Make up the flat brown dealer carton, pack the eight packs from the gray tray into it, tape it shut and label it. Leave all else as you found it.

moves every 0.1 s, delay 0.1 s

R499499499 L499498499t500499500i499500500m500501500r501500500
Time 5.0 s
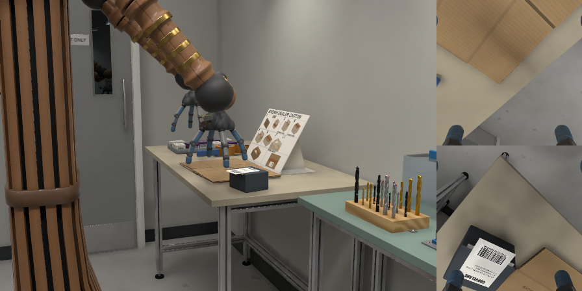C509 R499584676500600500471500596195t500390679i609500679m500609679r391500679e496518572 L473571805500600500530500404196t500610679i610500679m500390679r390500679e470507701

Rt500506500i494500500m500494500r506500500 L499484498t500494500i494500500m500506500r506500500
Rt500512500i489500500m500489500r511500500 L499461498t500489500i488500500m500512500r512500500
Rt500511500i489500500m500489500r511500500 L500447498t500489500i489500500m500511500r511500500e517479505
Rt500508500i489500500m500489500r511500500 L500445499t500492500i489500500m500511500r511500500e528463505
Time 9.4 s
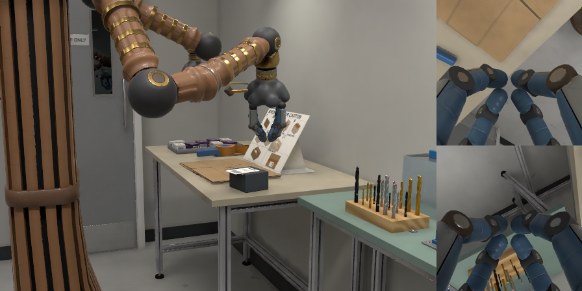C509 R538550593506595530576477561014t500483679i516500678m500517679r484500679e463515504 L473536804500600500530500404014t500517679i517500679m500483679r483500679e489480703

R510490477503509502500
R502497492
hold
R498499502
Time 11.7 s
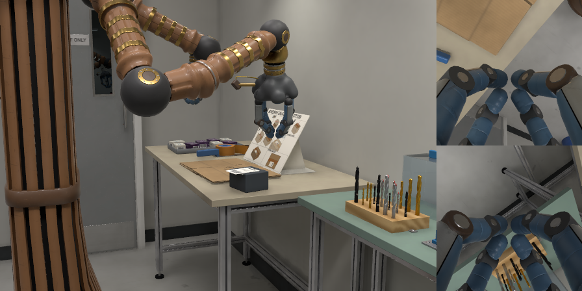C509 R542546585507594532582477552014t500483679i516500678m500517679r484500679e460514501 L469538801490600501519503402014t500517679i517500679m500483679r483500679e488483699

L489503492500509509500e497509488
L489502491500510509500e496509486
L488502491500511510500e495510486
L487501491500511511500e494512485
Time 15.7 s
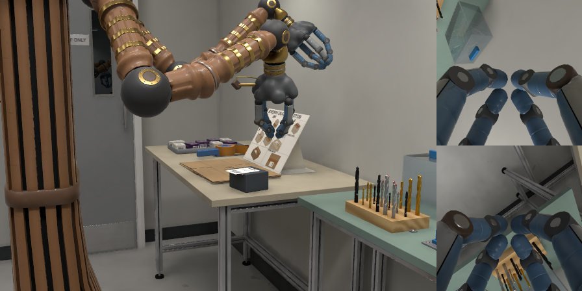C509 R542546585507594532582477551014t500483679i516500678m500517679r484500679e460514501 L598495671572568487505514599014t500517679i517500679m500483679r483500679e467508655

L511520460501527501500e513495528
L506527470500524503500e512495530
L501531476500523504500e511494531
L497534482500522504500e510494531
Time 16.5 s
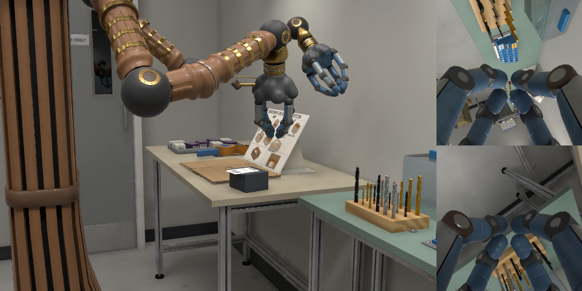C509 R542546585507594532582476551014t500483679i516500678m500517679r484500679e460514501 L601520642540575448567515573014t500517679i517500679m500483679r483500679e474504679

L494512507496505506500e509488528
L501493507496499505500e511485526
L506477505497494504500e512482524
L508469503497491504500e512480521
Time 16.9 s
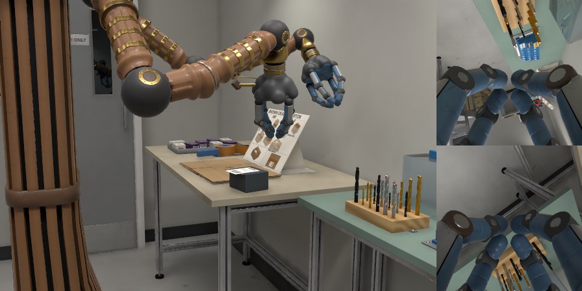C509 R542546585507594532582477551014t500483679i516500678m500517679r484500679e460514501 L599527643529576441572524566014t500517679i517500679m500483679r483500679e477501690

L506469502497490504500e511481521
L505473502497490504500e509482521
L503478502497490505500e508482521
L501482503497490505500e507482521
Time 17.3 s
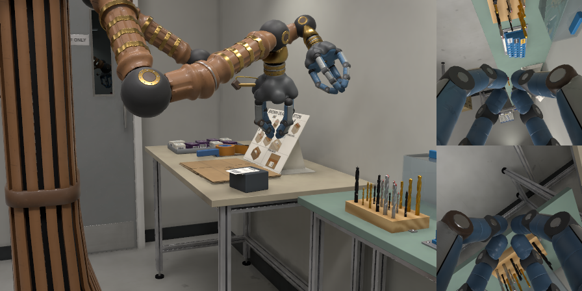C509 R542546585507594533582477551014t500483679i516500678m500517679r484500679e460514501 L602515643533575443560530574014t500517679i517500679m500483679r483500679e481494700

L499485504497491505500e506483520
L498488505497491506500e505483519
L496493505498491507500e505483519
L495496506498491507500e504484519
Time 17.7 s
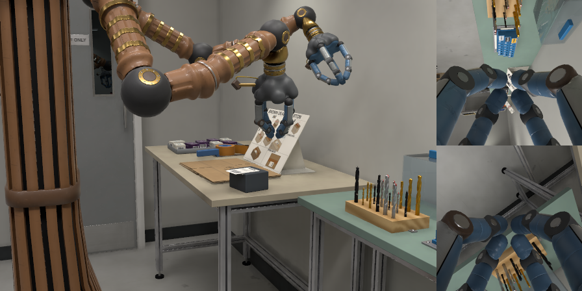C509 R542546585507594532582477551014t500483679i516500678m500517679r484500679e459514501 L603509644534576445545538581014t500517679i517500679m500483679r483500679e483488709

L494499507498491507500e502485519
L493501509498491507500e501486518
L492504510498491507500e501486517
L492506511499491507500e501486516
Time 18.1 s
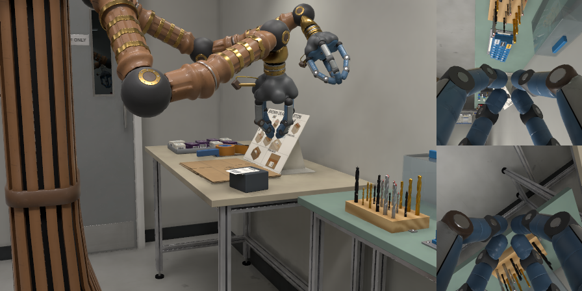C509 R542546585507594532582477551014t500483679i516500678m500517679r484500679e460514501 L601509647534579449528544586014t500517679i517500679m500483679r483500679e483483719

L491508512499491508500e501487515
L491509513499491508500e500487515
L490510513499491508500e499488514
L490511514499491508500e499488513
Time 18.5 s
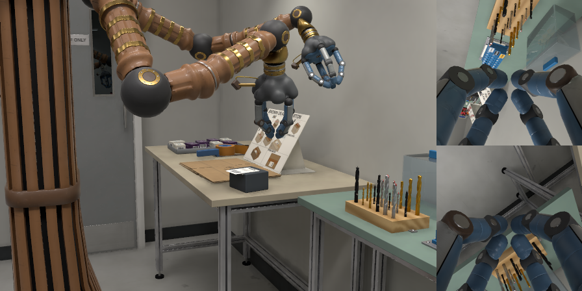C509 R542546585507594532582477551014t500483679i516500678m500517679r484500679e459514501 L598513652532582452510547588014t500517679i517500679m500483679r483500679e482478727

L489513515499492507500e499489513
L489513516500492507500e498489513
L489514516500492507500e498490511
L489513515500492507500e499491509
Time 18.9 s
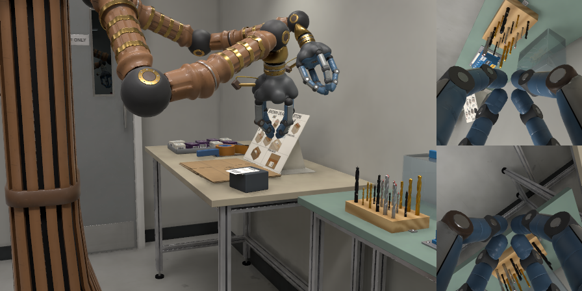C509 R542546585507594532582477551014t500483679i516500678m500517679r484500679e459514501 L594519658529585456492548587014t500517679i517500679m500483679r483500679e480474735

L489513516500492507500e498492509
L489513515500492507500e498491509
L490512515500493506500e498492508
L490511514500493505500e498494507
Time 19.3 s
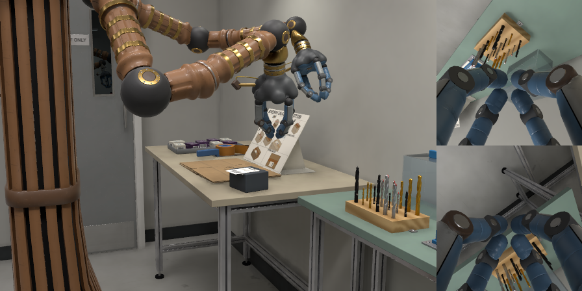C509 R542546585507594532582477551014t500483679i516500678m500517679r484500679e459514501 L590526665526588459476546585014t500517679i517500679m500483679r483500679e478470740

L490511514500493505500e498495506
L490509513500494505500e499494505
L490509513500495504500e499495505
L491509512500495504500e500496503
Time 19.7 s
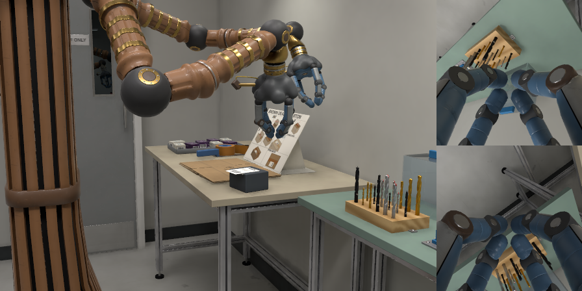C509 R542546585507594532582477551014t500483679i516500678m500517679r484500679e459514501 L587531671523590462464544582014t500517679i517500679m500483679r483500679e476468745

L492507510500496504500e500496502
L493506509500496503500e501497501
L494505508500497502500e500498501
L495504507500498502500e501498500
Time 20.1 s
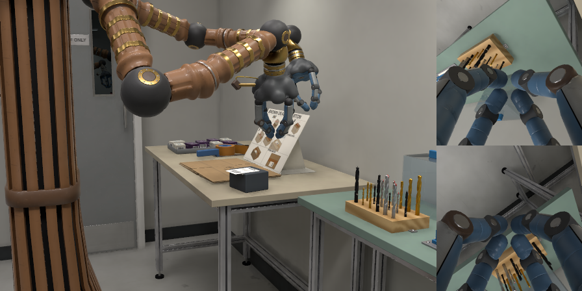C509 R542546585507594532582477551014t500483679i516500678m500517679r484500679e459514501 L584535675521591464456542579014t500517679i517500679m500483679r483500679e475466748

L496502505500498502500
L496501503
L497501502
hold
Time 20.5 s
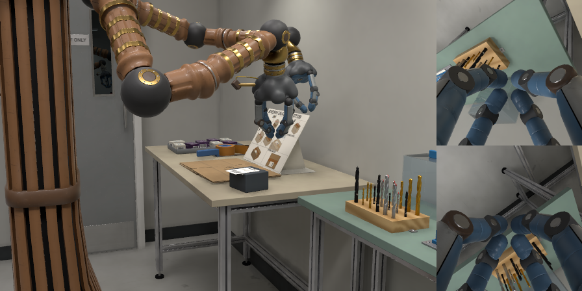C509 R542546585507594532582477551014t500483679i516500678m500517679r484500679e460514501 L582536677520591464453541578014t500517679i517500679m500483679r483500679e474466749

hold
hold
L498499501500499500500 B503502504
B508508514
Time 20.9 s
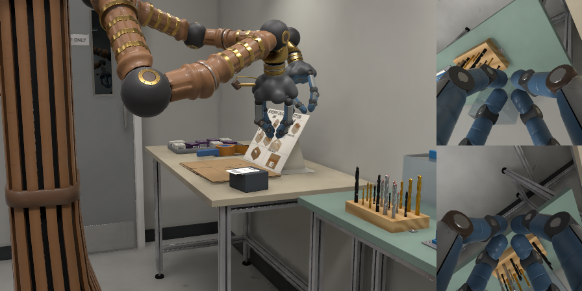C509 R542546585507594532582477552014t500483679i516500678m500517679r484500679e460514501 L582537678519591464453541578014t500517679i517500679m500483679r483500679e474466749

L499499503500500500500 B516515527
B523522539
B529528550
B533533558
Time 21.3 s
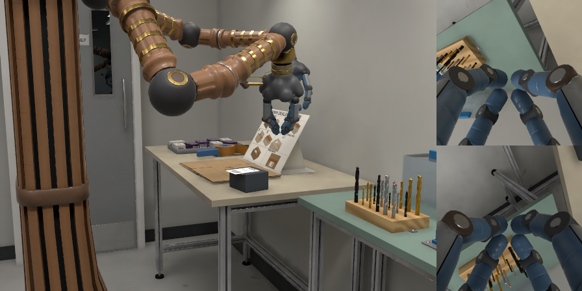C509 R550546609503594533577476559014t500483679i516500678m500517679r484500679e473514515 L581536705523592467445540573014t500517679i517500679m500483679r483500679e468466763

L498499501 B536536565
B538538569
B539539570
B538539568
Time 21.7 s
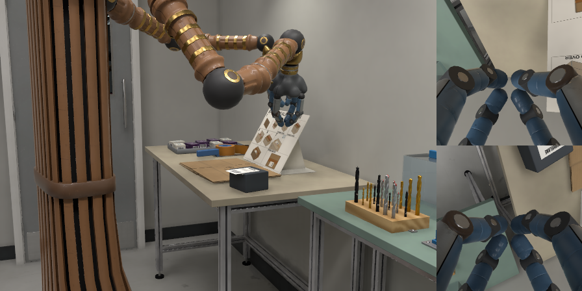C509 R559546663497594533564477574014t500483679i516500678m500517679r484500679e502514553 L570537764529591472431540560014t500517679i517500679m500483679r483500679e449466796

B536537565
B533533560
B528528551
B523522541
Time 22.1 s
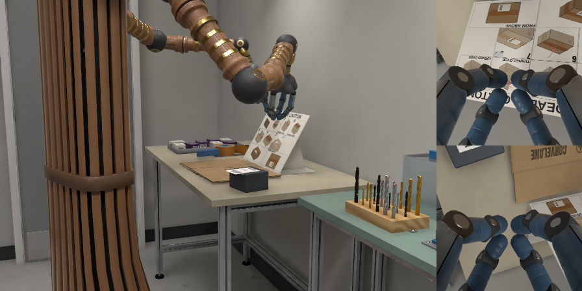C509 R556546715490594531548477584014t500483679i516500678m500517679r484500679e522514597 L549537816534591477421541546014t500517679i517500679m500483679r483500679e422466825

R499499496 B517515529
B509508516
hold
hold
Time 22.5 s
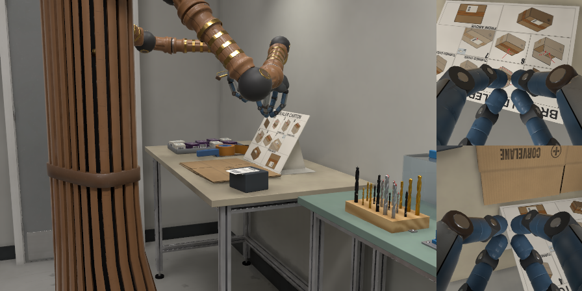C509 R552546735488595530542477588014t500483679i516500678m500517679r484500679e529514618 L537537835536591480418541540014t500517679i517500679m500483679r483500679e408466836

hold
hold
hold
hold
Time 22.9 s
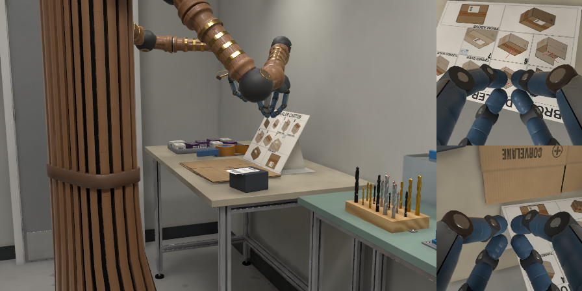C509 R553546733488594531542476588014t500483679i516500678m500517679r484500679e529514618 L538536833535591481418540541014t500517679i517500679m500483679r483500679e409466836

hold
hold
hold
hold
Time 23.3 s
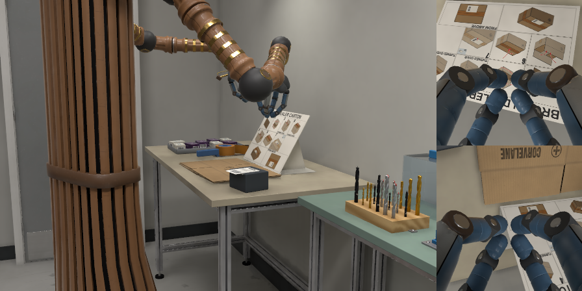C509 R553546734488594531542477588014t500483679i516500678m500517679r484500679e529514619 L538537834535591480418541540014t500517679i517500679m500483679r483500679e409466836

R499500500 L498500500
R499504501e503504503 L498505500e504506498
R498510501e503511503 L498511500e504512498
R498516500e502517503 L498516500e504517499
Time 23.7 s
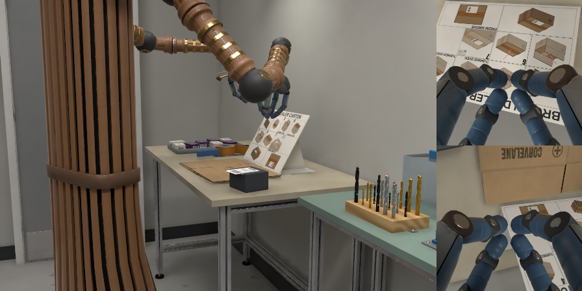C509 R553548734488594531542477588014t500483679i516500678m500517679r484500679e529515619 L538538834535591480418540540014t500517679i517500679m500483679r483500679e409467836

R498520499e501520502 L499519500e504521498
R498525499e500522502 L499524500e504524497
R498524499e501522502 L498524499e504524498
R499522500e502521503 L498522499e503523498
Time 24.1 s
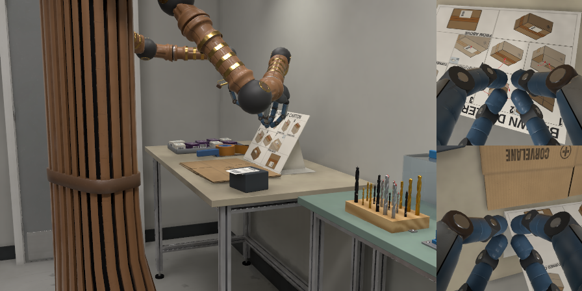C509 R553558734488594531542477588014t500483679i516500678m500517679r484500679e528523619 L538548834535591480418540540014t500517679i517500679m500483679r483500679e409476836

R499520500e502520503 L498520500e503521498
R498518500e503519503 L498518500e503520499
R498518500e503520503 L498518500e503520499
R498519500e503520503 L498519499e504521499
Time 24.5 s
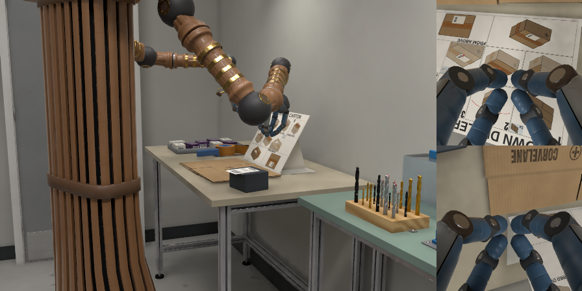C509 R553568734488594531542477588014t500483679i516500678m500517679r484500679e528533619 L538558834535591480418540540014t500517679i517500679m500483679r483500679e409485836

R498519499e502520503 L498519499e504521499
R499520499e502520503 L498520500e504521498
R499519500e502520503 L498520500e504521498
R498518500e503519503 L499518500e504520499
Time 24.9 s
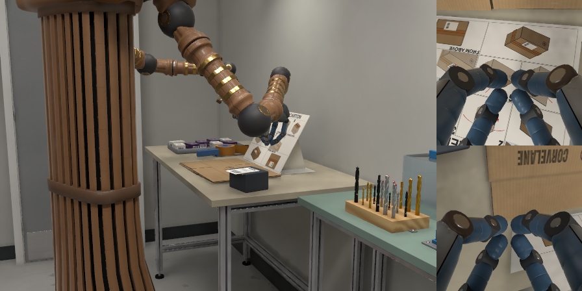C509 R553577734488594531542477588014t500483679i516500678m500517679r484500679e528542619 L538567834535591480418540540014t500517679i517500679m500483679r483500679e409494836

R498519500e503519502 L499518500e504520499
R498520500e502520502 L498519500e503521499
R499519500e502520503 L498519499e503521499
R499515499e504519503 L498515499e503519499
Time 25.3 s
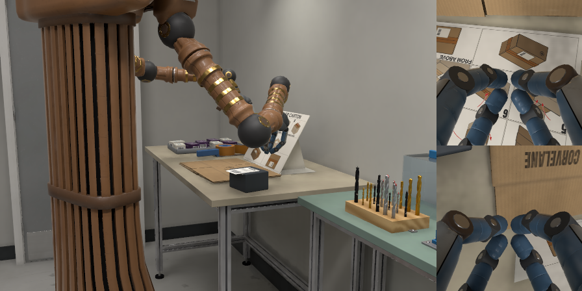C509 R553586734488594531542477588014t500483679i516500678m500517679r484500679e528551619 L538576834535591480418540540014t500517679i517500679m500483679r483500679e409503836

R498509499e505514503 L498510500e503514500
R498503500
hold
hold
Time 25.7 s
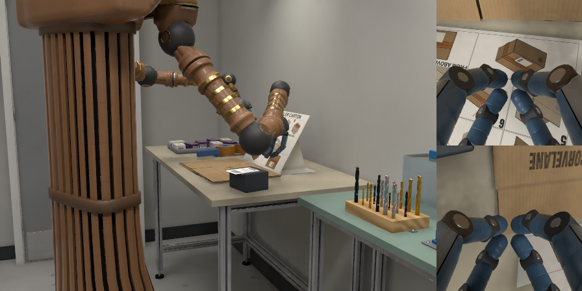C509 R553589734488594531542477588014t500483679i516500678m500517679r484500679e529557619 L538579834535591480418540540014t500517679i517500679m500483679r483500679e409509836

hold
hold
R498501502500499500500 L495516501500499500500
R497501505 L492530502
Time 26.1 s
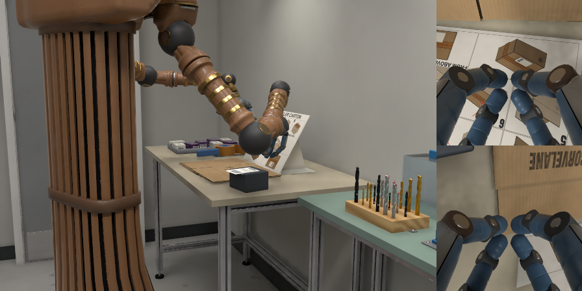C509 R553589734488594531542477588014t500483679i516500678m500517679r484500679e529557619 L538580834536591481418541540014t500517679i517500679m500483679r483500679e409509836

R497500504499499499500 L493522501
L497506500
R498499499500500500500
hold
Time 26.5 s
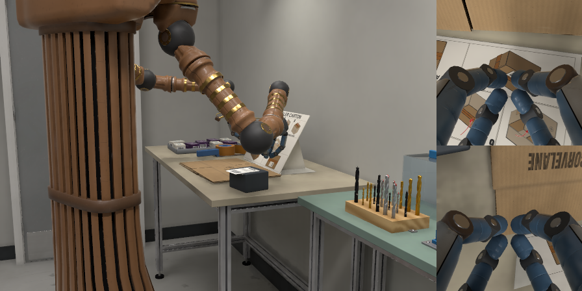C509 R553590735488595530541477588014t500483679i516500678m500517679r484500679e530556620 L536588834536591481418540540014t500517679i517500679m500483679r483500679e407514835

hold
hold
R499500501 L498499501
R499500502 L498499502
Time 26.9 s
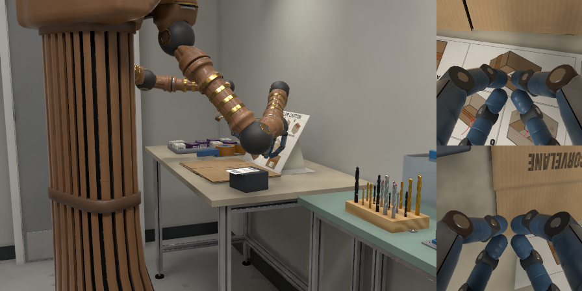C509 R553590735488595530541477588014t500483679i516500678m500517679r484500679e530557620 L536588834535591481418540540014t500517679i517500679m500483679r483500679e407514835

R498499501
hold
hold
hold
R510516504 L497504502500499500500
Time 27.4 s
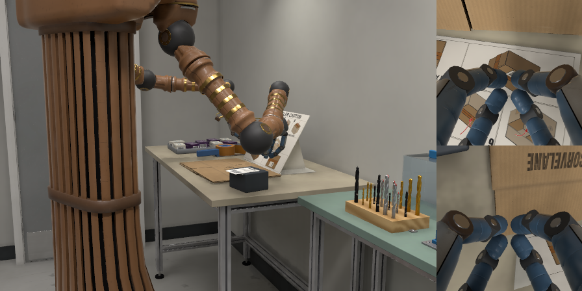C509 R553590735488595530541477588014t500483679i516500678m500517679r484500679e530557620 L536588835535591481418540540014t500517679i517500679m500483679r483500679e407514835

R520533509 L496509505
R520536509 L495511506500498500500
R516531507 L495510506
R510526504 L495510505500499499500e500503499
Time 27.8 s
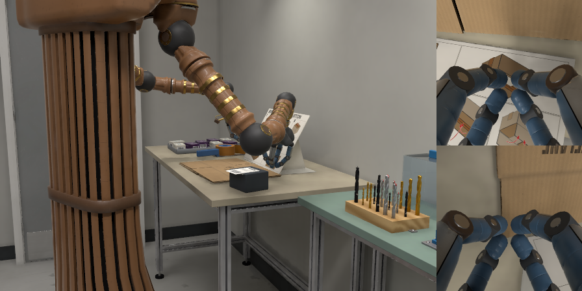C509 R560603739487595530541478588014t500483679i516500678m500517679r484500679e530558623 L535592837536592481417540538014t500517679i517500679m500483679r483500679e407515834

R506522502 L495510505500499499500
R502518501 L494509506500498500500
R500515501 L494510505
R497509506500499499500e503500506 L495510506500499500500
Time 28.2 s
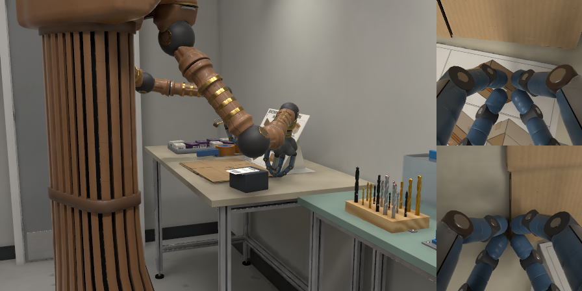C509 R563612740487595530541477588014t500483679i516500678m500517679r484500679e528560625 L533596840536591482416541536014t500517679i517500679m500483679r483500679e405517834

R495502514e508498511 L496510506501499500500
R495500517500498500500 L496510505501498500500
R495500518500497500500 L496510505
R496500518500496500500i501500501 L495510506500499500500
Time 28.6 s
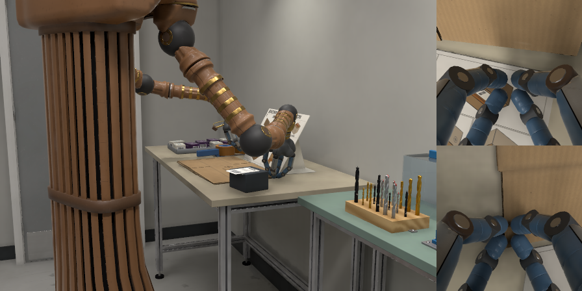C509 R562614746487595530539477589013t500484678i516500678m500516678r483500679e530560628 L532601842536592483415540535014t500517679i517500679m500483679r483500679e405519833

R496500517501496499500t500499501m500501501 L495509506500499500500
R497500510 L497505503
R498500503500499500500
R498500500500500500500
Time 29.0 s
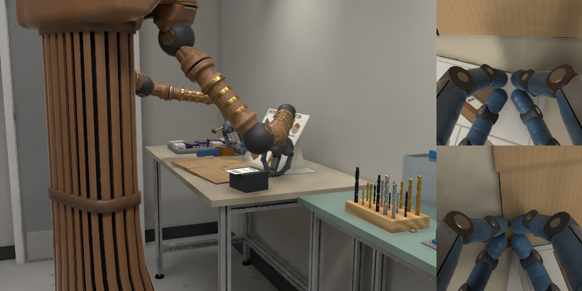C509 R561614751486595529534477591013t500484679i516500679m500517679r483500679e533559633 L531605844537592483415540534014t500517679i517500679m500483679r483500679e405521832

hold
Rt500498500 L498500500
R494495495500499500500 L495504497500498499500
R488489489500498500500m499500500 L492509495
